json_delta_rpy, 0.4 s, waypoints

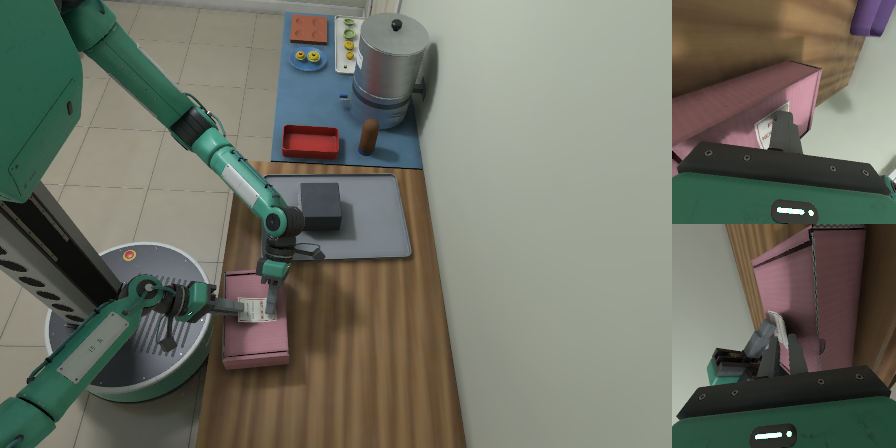R 488 -154 102, 82 21 -53, -51 -13 -85, 12. L 562 -135 89, -2 -75 -66, -2 -66 75, 0. Base. Camera 673 -495 1043, 1 55 -84, 99 12 9

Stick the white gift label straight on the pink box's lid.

{"right": {"position": {"x": -42.8, "y": -22.9, "z": 13.7}, "rotation": {"roll": 0.2, "pitch": -0.4, "yaw": 0.0}, "grip": 0.48}, "left": {"position": {"x": -9.7, "y": -2.7, "z": 10.7}, "rotation": {"roll": 0.7, "pitch": 0.0, "yaw": 0.1}}, "base": {"forward": 0.0, "left": 0.1, "turn_left": 0.0}}
